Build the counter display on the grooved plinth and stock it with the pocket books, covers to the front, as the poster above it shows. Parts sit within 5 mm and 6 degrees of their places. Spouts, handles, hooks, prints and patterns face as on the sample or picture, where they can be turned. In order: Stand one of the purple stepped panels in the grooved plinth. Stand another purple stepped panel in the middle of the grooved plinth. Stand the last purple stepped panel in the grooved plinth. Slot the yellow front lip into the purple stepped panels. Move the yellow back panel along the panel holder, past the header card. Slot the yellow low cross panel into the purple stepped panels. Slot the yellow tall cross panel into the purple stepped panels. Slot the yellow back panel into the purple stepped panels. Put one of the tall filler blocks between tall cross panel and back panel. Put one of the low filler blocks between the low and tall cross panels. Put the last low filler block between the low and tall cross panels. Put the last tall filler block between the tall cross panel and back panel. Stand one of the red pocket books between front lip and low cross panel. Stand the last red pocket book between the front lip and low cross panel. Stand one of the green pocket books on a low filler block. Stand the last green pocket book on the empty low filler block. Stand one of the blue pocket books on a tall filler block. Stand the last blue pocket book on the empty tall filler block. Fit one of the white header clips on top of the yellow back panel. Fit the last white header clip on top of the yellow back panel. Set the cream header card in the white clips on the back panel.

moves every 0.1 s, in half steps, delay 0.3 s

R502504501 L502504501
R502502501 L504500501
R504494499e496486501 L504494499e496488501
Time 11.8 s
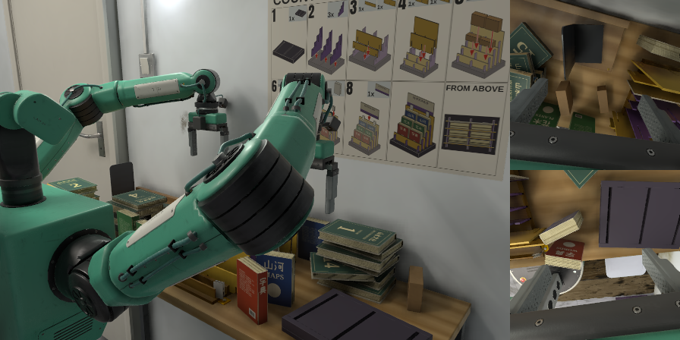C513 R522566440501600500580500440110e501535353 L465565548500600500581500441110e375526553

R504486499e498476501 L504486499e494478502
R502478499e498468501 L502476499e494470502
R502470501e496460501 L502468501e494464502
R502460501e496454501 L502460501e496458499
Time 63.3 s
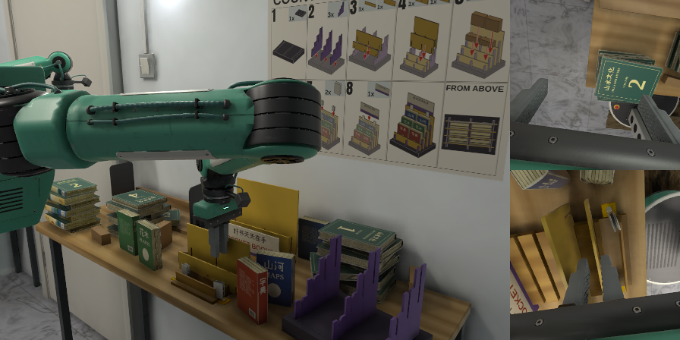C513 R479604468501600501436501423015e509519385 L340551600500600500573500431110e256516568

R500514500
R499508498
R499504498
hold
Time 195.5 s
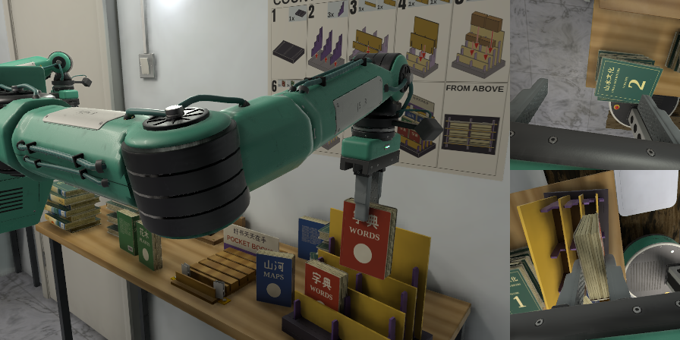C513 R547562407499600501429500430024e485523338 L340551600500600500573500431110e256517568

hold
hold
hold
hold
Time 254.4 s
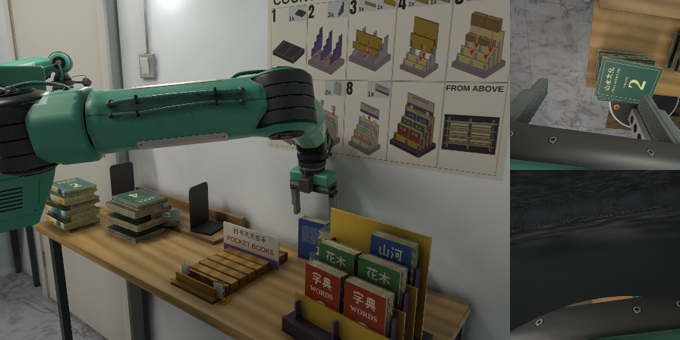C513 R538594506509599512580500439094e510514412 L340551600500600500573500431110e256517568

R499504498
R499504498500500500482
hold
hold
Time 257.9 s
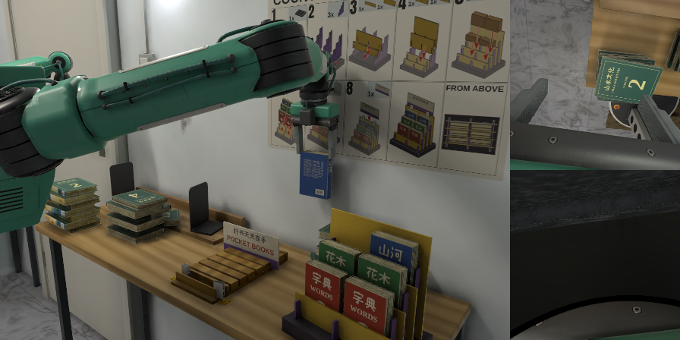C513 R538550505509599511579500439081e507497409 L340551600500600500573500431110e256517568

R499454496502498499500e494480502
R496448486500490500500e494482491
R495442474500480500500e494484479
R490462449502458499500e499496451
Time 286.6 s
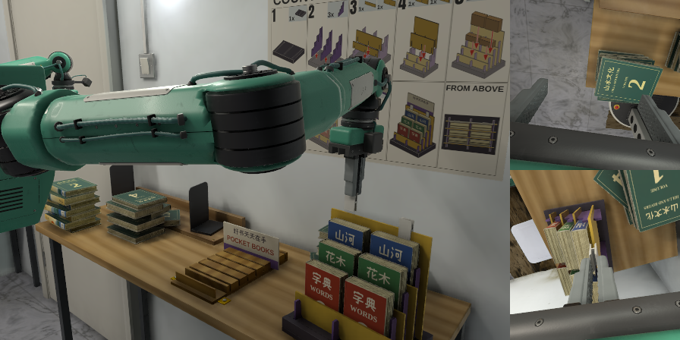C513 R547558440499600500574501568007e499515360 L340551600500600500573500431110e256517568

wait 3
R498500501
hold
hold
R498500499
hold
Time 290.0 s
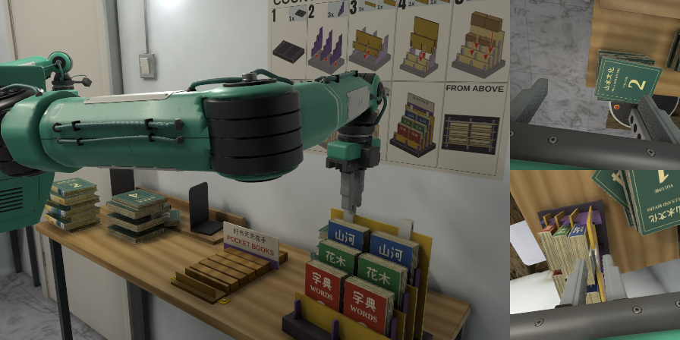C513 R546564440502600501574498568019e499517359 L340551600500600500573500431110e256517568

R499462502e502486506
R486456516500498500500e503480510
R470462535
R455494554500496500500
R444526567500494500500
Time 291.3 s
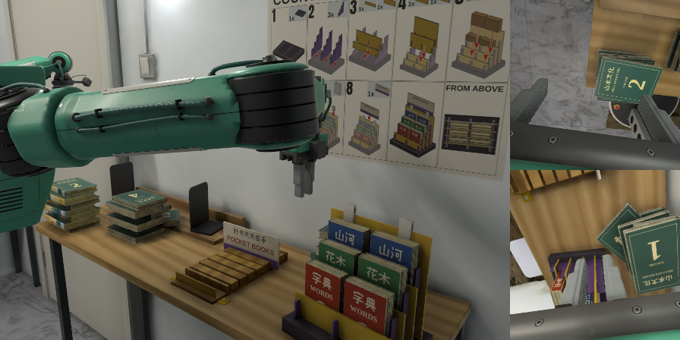C513 R524567468502600501569498572019e506512376 L340551600500600500573500431110e256517568

R442542570e510500576
R442542570500496500500
R444542569501494502500
R447546564
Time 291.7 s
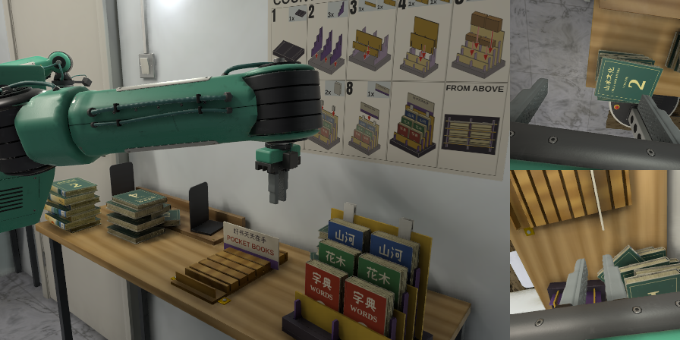C513 R511576485501600501566498575019e509512391 L340551600500600500573500431110e256517568

R462552544502498499500
R479552522502498499500e500518531
R491534506e500508515
hold
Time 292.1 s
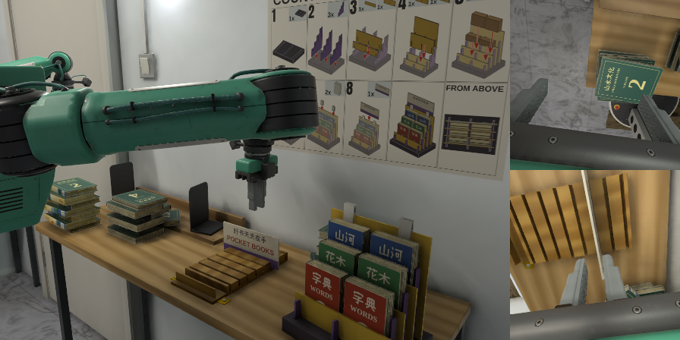C513 R499586500500600501564499577019e510515408 L340551600500600500573500431110e256517568

hold
hold
R498516494499500498500
R498530492
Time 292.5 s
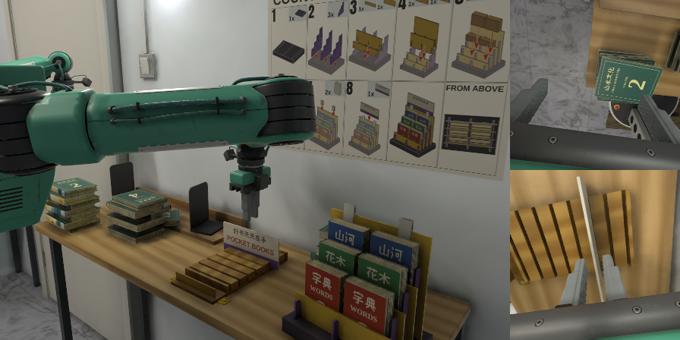C513 R496593503501600501563499577019e510517413 L340551600500600500573500431110e256517568

R498540494
R501542498
R499540498
R499536498
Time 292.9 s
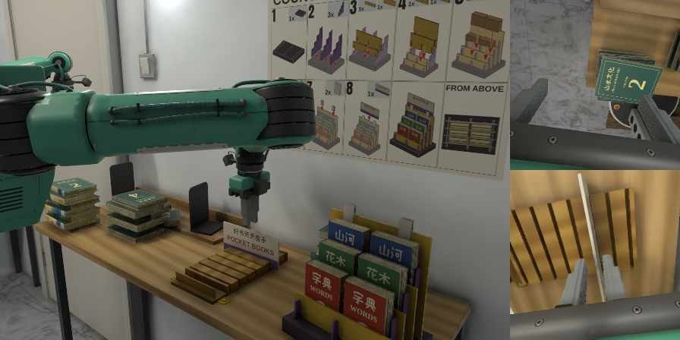C513 R496598503501600501563498578019e510519413 L340551600500600500573500431110e256517568

R499524498
R499514498
R499508498
R499506498
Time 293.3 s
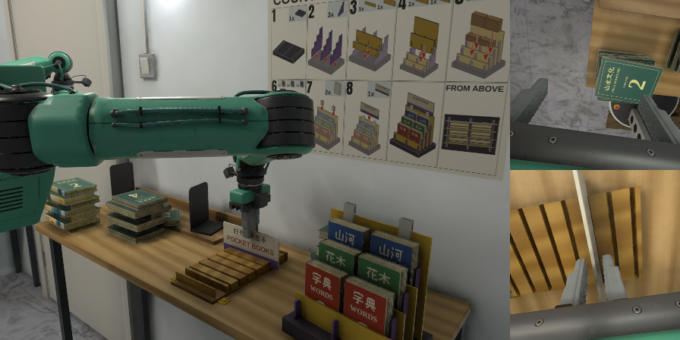C513 R496606503501600501563498578019e510523414 L340551600500600500573500431110e256517568

hold
hold
R499500498500502500481
hold
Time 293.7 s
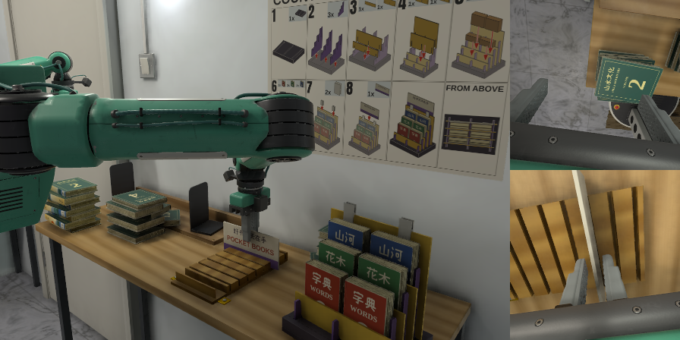C513 R496607503501600501563498578019e510524414 L340551600500600500573500431110e256517568

hold
hold
hold
hold
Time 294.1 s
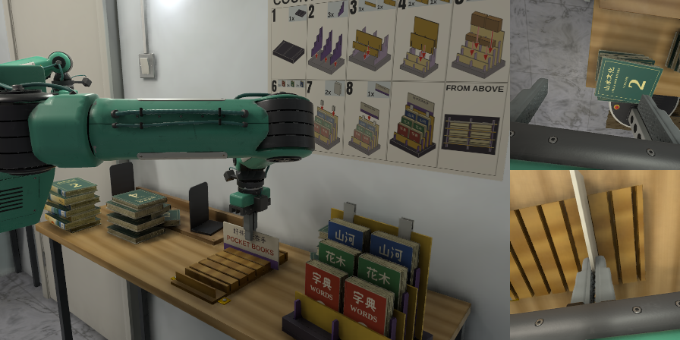C513 R496607503501600501564498577003e510524414 L340551600500600500573500431110e256517568

R499484498e500484500 Le500500500
R499466498
R498454499
R498446499
R499426498
R501406496e498454484
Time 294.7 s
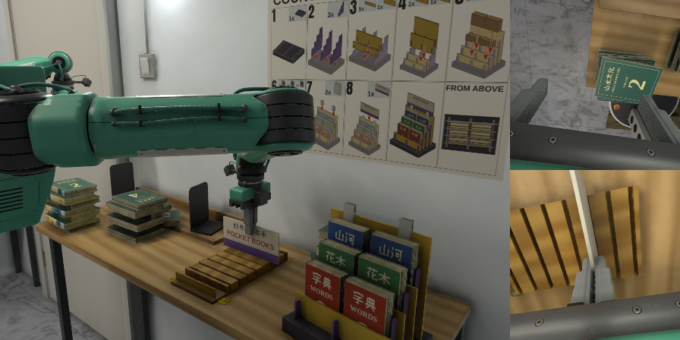C513 R496601503502600501564498577003e510521413 L340551600500600500573500431110e256517568

R506398490e497452480
R512396482e496456470
R521402469e495462460
R530408459500502500500e494468456
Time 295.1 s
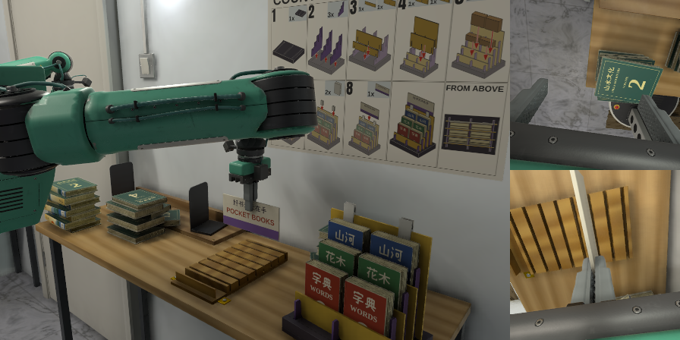C513 R497584502502600501564498577003e510515411 L340551600500600500573500431110e256517568

R542420447e493474444
R550432439500504500500
R556444431
R560452425498504501500
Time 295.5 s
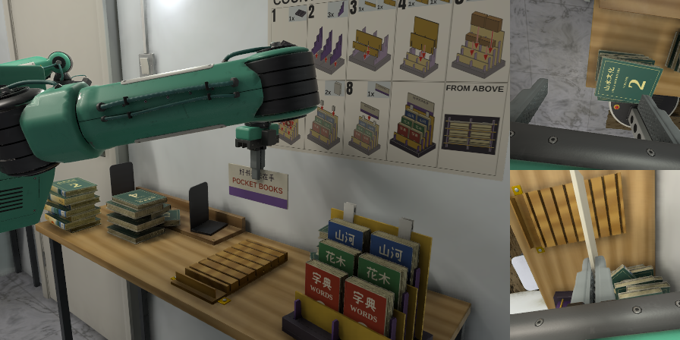C513 R504560493502600501565498576003e509505399 L340551600500600500573500431110e256517568

R562458423498504501500e488496439
R562460423500504500500e485498438
R562462423500504500500e487506444
R563462421500504500500e486506450
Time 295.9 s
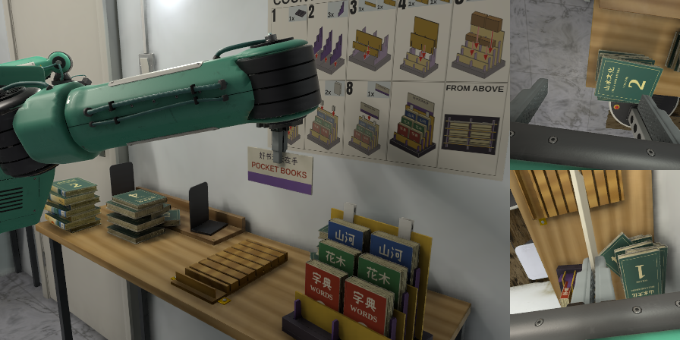C513 R515550479501600500567499574003e507505388 L340551600500600500573500431110e256517568

R563462421500504500500e485502454
R562462423500506500500e488504464
R562460423e487500466
R564462422498504499500
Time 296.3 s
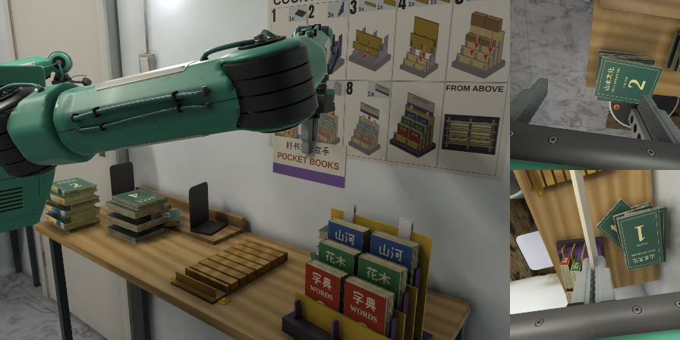C513 R531540460500600501570499572003e503506372 L340551600500600500573500431110e256517568

R565468420498506499500
R563482421
R557516426499504498500
R546552440
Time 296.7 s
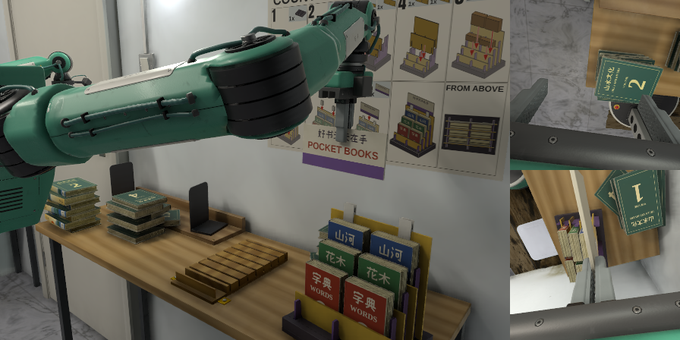C513 R544532445500600500572500569003e501506367 L340551600500600500573500431110e256517568

R527570463500502500500
R510568485
R500542494
hold
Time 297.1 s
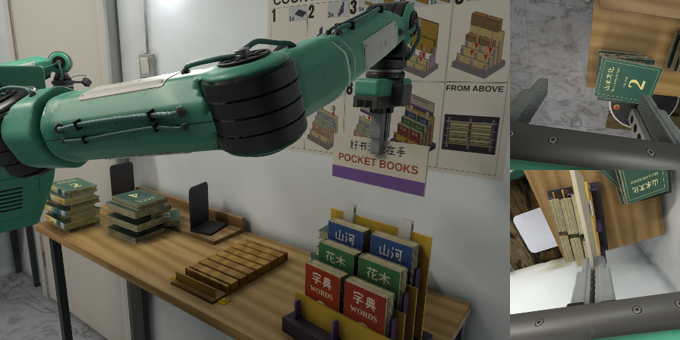C513 R556538430500600500574500568003e499510361 L340551600500600500573500431110e256517568

hold
hold
R500508500499502498500
R498516499499504498500
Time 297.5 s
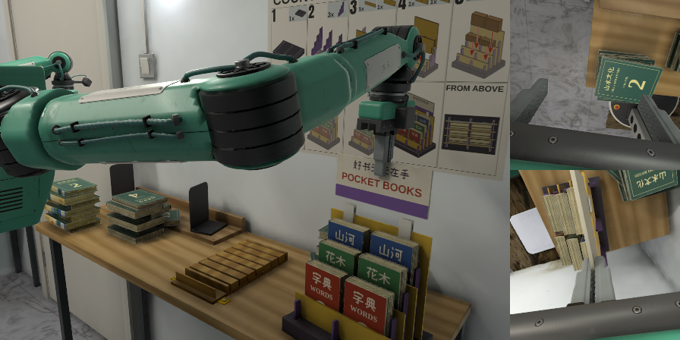C513 R556545429500600500574500567003e499513359 L340551600500600500573500431110e256517568

R498518499
R498518499e496498495
R499516498
R499518498
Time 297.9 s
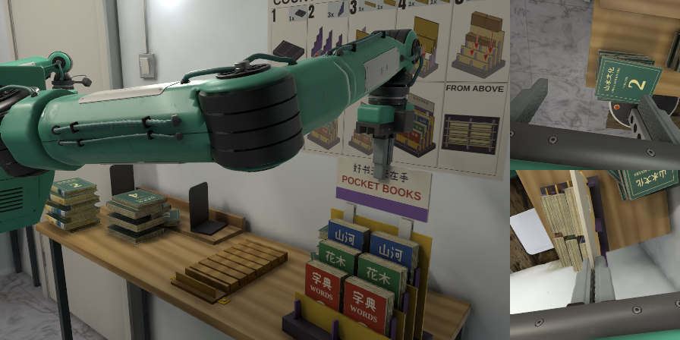C513 R556548429500600500575500566003e498514358 L340551600500600500573500431110e256517568

hold
hold
hold
R499508496
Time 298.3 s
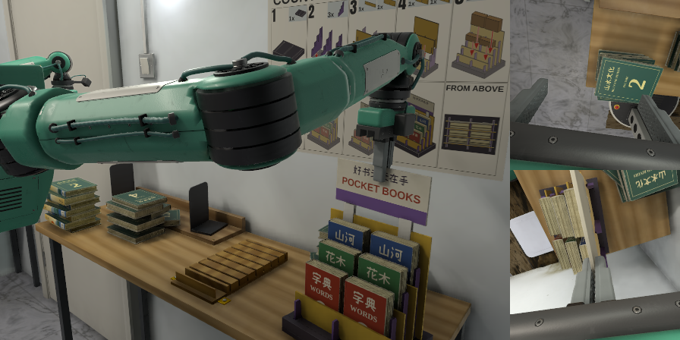C513 R556548429500600502575499566003e498513358 L340551600500600500573500431110e256517568

R499502498
R500498500
R500496500
R500504500
R500512500
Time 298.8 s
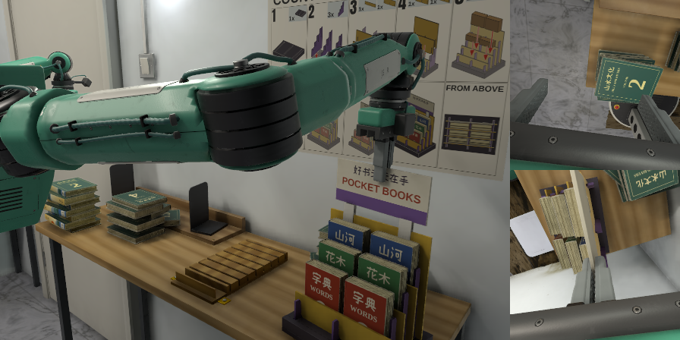C513 R557548429500600501575499566003e498513358 L340551600500600500573500431110e256517568

R498516499
R498518499
hold
hold
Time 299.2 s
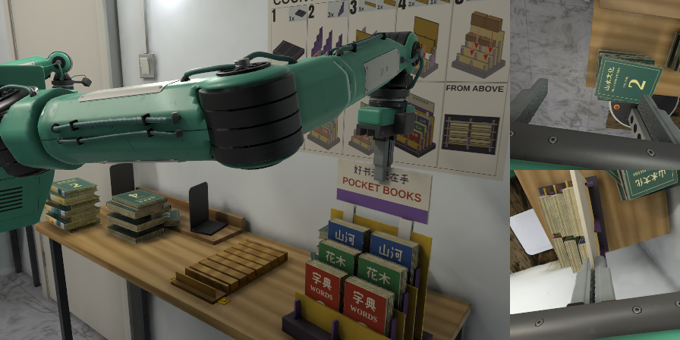C513 R557548430501600500575499566003e498513359 L340550600500600500573500431110e256517568

R499512496
R499504496
R497500497
R497496497
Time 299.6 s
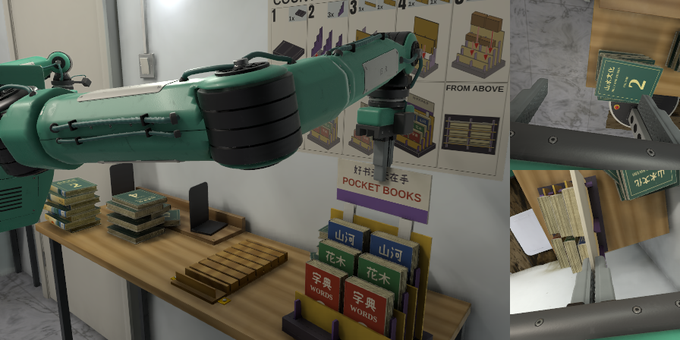C513 R557548430501600500575499566003e498513358 L340551600500600500573500431110e256517568

R495496495
R495502495
R497510497
R498514499
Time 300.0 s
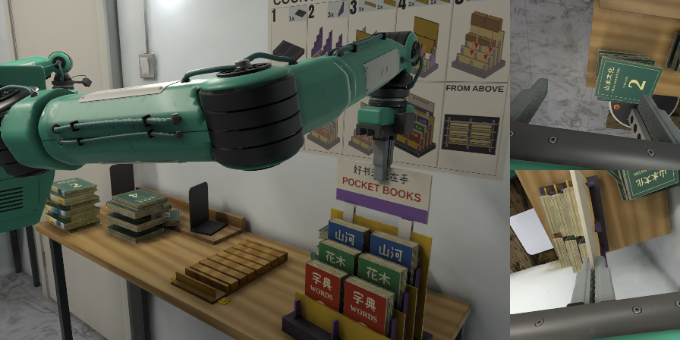C513 R557547429500600500575500566003e498513358 L340551600500600500573500431110e256517568

R498512499
R498510499
hold
R499504498
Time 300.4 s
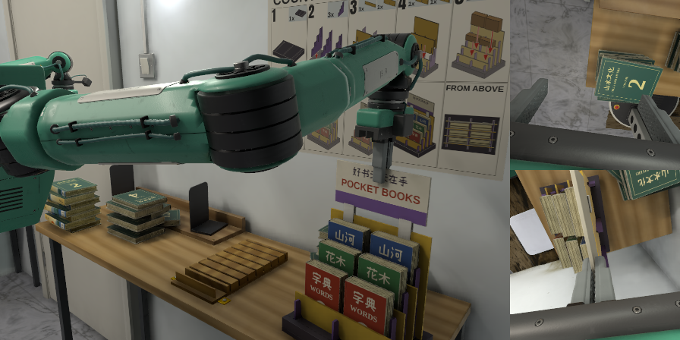C513 R556549429501600500575500566003e498514358 L340551600500600500573500431110e256517568

hold
hold
hold
hold
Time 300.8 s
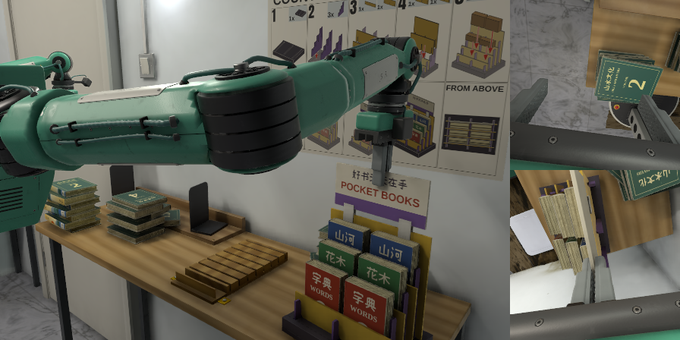C513 R556550429500600500575500566003e498514358 L340551600500600500573500431110e256517568

hold
R499504496
hold
R499502498
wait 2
R499510498
R498516499
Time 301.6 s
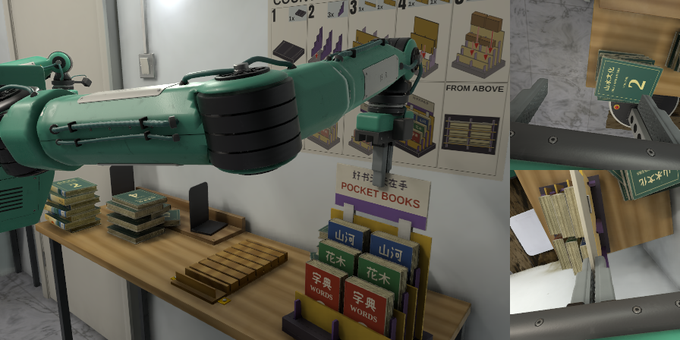C513 R556550429500600500575500566003e498514358 L340551600500600500573500431110e256517568

R498518499
R499514498
hold
R499512498
